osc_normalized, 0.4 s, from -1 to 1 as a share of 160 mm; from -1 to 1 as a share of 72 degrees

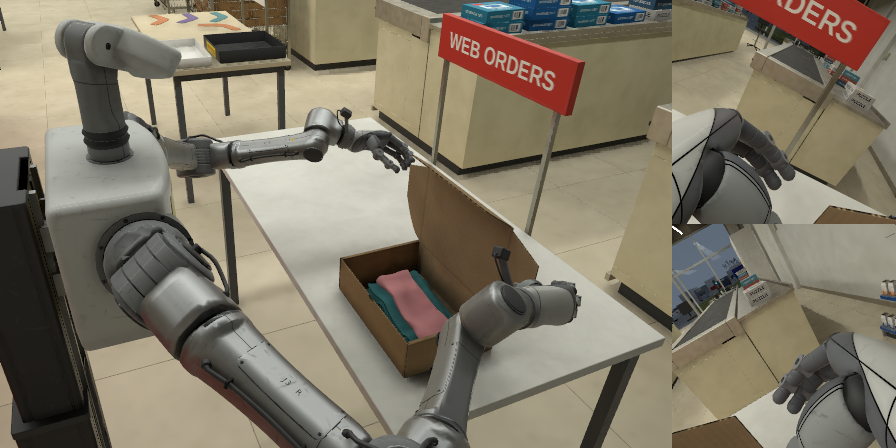R 725 -275 1068, 47 75 -47, 85 -53 -1, 42, tips 14 22 134, 25 80 136, 6 80 135, -11 81 131. L 750 277 1064, 40 -79 -47, -89 -45 0, 41, tips 14 -22 134, 25 -79 136, 7 -80 135, -11 -80 131. Base. Camera 41 -874 1696, 36 78 -52, 92 -40 3

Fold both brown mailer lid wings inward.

[0.206, 0.057, -0.030, 0.000, -0.003, 0.098, 0.19, 0.000, 0.000, 0.000, 0.000, 0.000, 0.000, 0.000, 0.000, 0.000, 0.000, 0.000, 0.000, -0.007, -0.024, 0.001, 0.000, 0.000, 0.000, 0.20, 0.000, 0.000, 0.000, 0.000, 0.000, 0.000, 0.000, 0.000, 0.000, 0.000, 0.000, 0.000, 0.000, 0.000, 0.000]
